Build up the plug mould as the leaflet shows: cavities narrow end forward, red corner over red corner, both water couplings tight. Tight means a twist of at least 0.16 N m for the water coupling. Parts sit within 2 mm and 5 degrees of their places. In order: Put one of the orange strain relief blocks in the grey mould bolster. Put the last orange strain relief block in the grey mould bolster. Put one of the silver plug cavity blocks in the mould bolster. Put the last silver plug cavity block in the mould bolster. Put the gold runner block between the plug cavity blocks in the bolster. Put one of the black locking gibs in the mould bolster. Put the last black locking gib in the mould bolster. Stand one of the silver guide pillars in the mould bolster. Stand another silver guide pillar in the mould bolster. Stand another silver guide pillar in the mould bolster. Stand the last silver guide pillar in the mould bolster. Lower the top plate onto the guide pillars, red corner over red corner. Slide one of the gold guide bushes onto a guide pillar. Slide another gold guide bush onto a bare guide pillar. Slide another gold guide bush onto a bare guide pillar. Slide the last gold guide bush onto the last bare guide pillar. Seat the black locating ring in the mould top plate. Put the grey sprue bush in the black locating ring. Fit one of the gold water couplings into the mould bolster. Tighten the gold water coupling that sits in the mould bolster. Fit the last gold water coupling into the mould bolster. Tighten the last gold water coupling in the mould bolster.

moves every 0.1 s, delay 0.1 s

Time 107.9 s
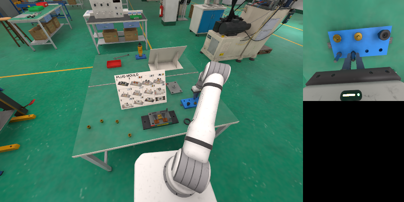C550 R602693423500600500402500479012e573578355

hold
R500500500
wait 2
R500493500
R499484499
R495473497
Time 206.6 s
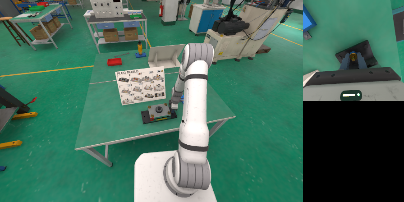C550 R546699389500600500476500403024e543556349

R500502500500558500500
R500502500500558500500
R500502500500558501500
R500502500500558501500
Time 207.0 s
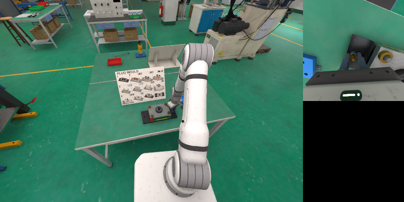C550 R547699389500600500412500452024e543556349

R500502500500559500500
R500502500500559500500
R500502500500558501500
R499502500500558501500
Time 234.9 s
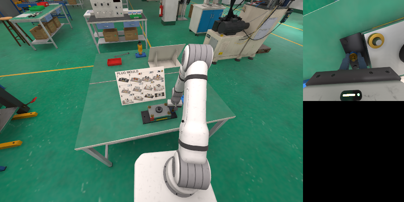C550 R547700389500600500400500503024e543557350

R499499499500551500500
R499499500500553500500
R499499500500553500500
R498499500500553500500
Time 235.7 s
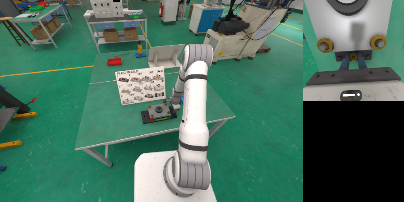C550 R547700389500600500486500599024e543557350

R498499501500554500500
R498499501501554500500
R500499501501554500500
R500499500501551500500
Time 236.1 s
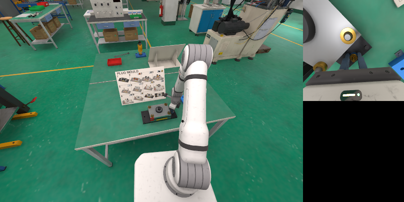C550 R547700389500600499557500582024e543557350

R500499500500533500500
R500499500500513500500
hold
hold
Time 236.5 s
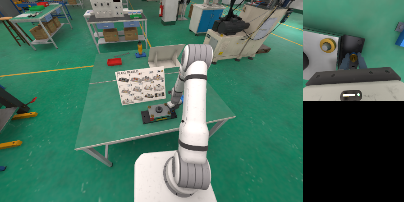C550 R546700389500600500588500547024e543557350

R500499499500501500510
hold
hold
hold
hold
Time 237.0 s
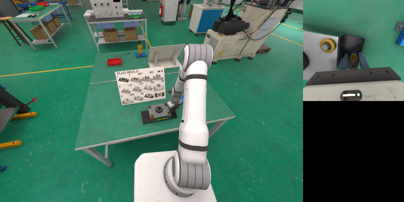C550 R546700389500600500589500546034e543557350

hold
R500494500
R500486500500500500507
R501477500
R504472501500498500500
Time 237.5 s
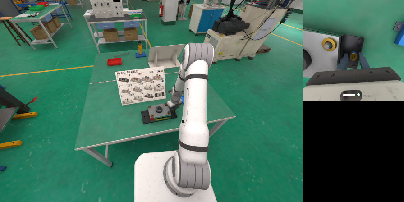C550 R546697389500600500589500546034e543555348

R515471508500491500500
R526475514500483500500
R535482518500474500500
R539488520500467500500
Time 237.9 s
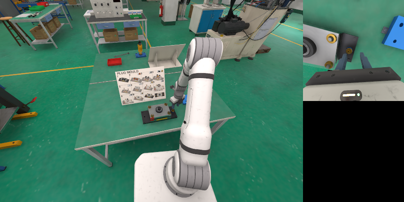C550 R552686392500600500583500556041e546549342

R540493521500464500500
R541496521500464500500
R541497521500464500500
R540498521500464499500
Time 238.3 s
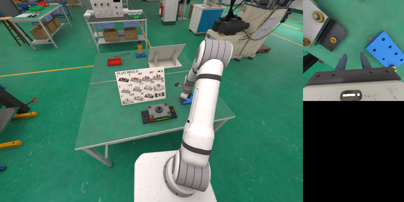C550 R568682400500600500546500589041e555551343

R540498521500464499500
R540499521500464500500
R541499521500463500500
R541499521501463500500
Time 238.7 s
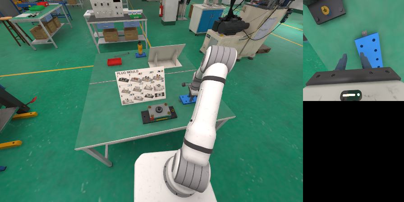C550 R585682409500600500496500600041e563558346

R540500521501464499500
R540502520500466499500
R537506519500470499500
R533509517500475500500
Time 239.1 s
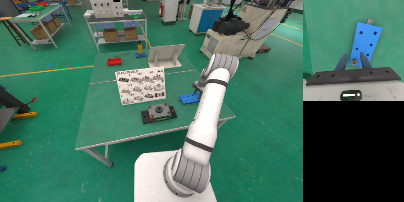C550 R602682418500600500447500585041e572568350

R526513513500484500500
R519516510501491500500
R511514506
R505510503
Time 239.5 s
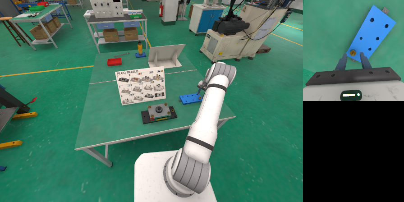C550 R613687423499600500427500569041e578580353

R501505501500500499500
hold
hold
hold
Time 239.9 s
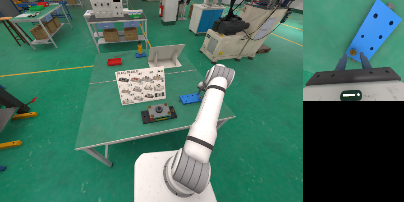C550 R615690424500600500426500568041e579582354

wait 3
R501504499
R501509499
R501515500
R500518500
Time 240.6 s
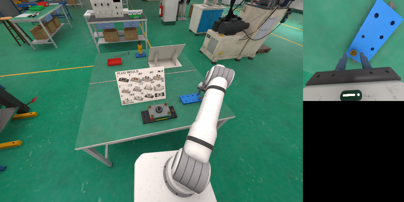C550 R615692424500600500427500568041e579583354

R500516500
R500510500
R500504500
hold
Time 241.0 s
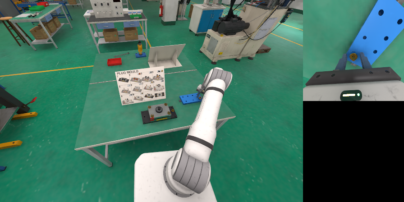C550 R615698424500600500427500568041e580588355

hold
R500499500500500500460
hold
hold
hold
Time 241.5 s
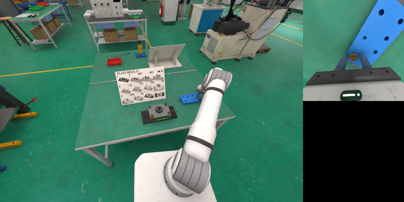C550 R615698424500600500427500568036e580588355

hold
hold
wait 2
R501493500
R499485499
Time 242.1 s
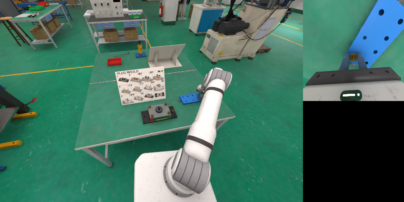C550 R615698424500600500427500568024e580588355

R494474497500498500500
R485468494500495500500
R472468490500488500500
R460473485500481500500
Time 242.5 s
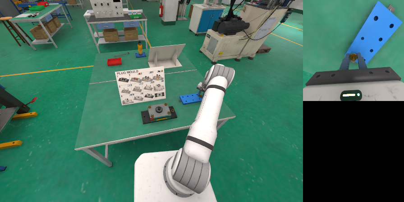C550 R612689423500600500424500566024e577579353

R453479482500473500500
R451483481499467500500
R451488481499464501500
R450491482499464501500
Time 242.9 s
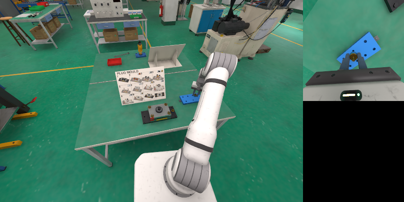C550 R594680416501600500406500534024e567563348

R450492481500464500500
R450492481500464500500
R450493481500464500500
R450493482499464500500
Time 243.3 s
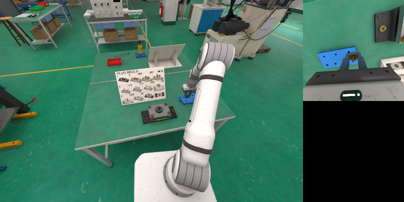C550 R573676409500600500402500483024e556553344

R450493482499463500500
R450493481499463500500
R450493480500464501500
R450493481500464501500
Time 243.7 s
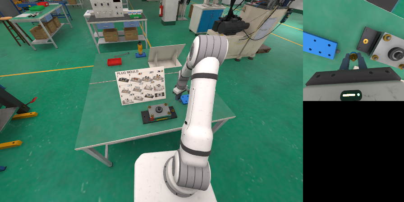C550 R553674401501600500424500435024e545546339

R451493481500464500500
R450493482500464500500
R450494481499464500500
R450496481499464500500
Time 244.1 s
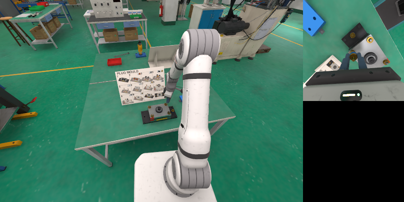C550 R532671393501600500467500406024e534540334

R450499481500464501500
R450501482500463501500
R451506481500464500500
R452512482500465500500
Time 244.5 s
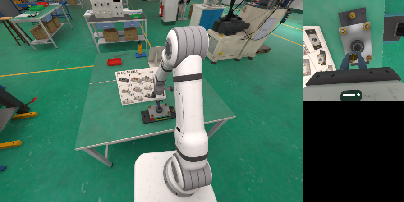C550 R511670385500600500519500402024e523538330

R457519484500468501500
R463525486499472501500
R472532489500478500500
R479535492500484500500
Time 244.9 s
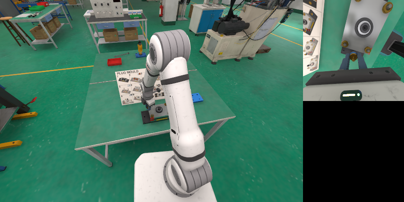C550 R493678378500600500561500421024e512541331

R487533495500491501500
R493529498500496501500
R497520499
R499512500
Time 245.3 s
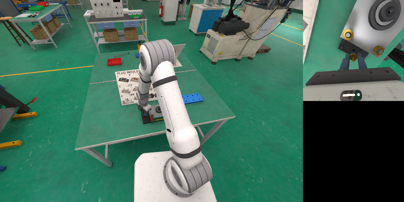C550 R487692376500600500573500432024e505550337

R500505500
hold
hold
hold
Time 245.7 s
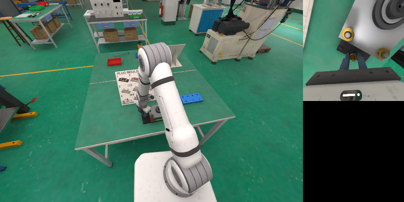C550 R486695376500600500573500432024e504552339

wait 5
R501503499
R501506499
R501507499
R501506500
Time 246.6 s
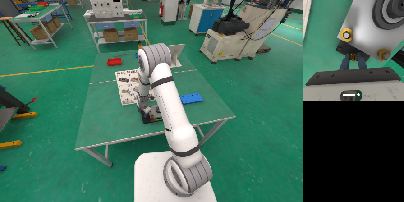C550 R487697376500600500573500432024e504553340

R500505500
R500504500
R500503500
hold
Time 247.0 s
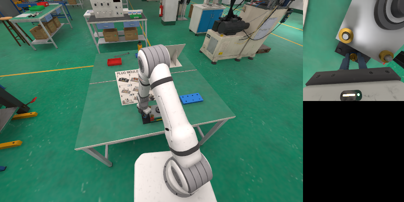C550 R487698376500600500573500432024e503555341

hold
R500501500500522500500
R500502500500545500500
R500502500500556501500
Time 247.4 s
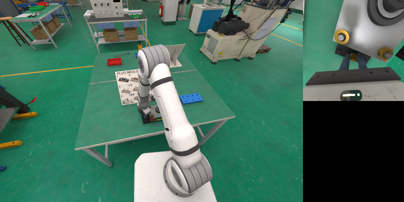C550 R487698376500600500558500418024e503555341

R500502499500557501500
R500502499500557500500
R500502499500557500500
R500502499500557500500
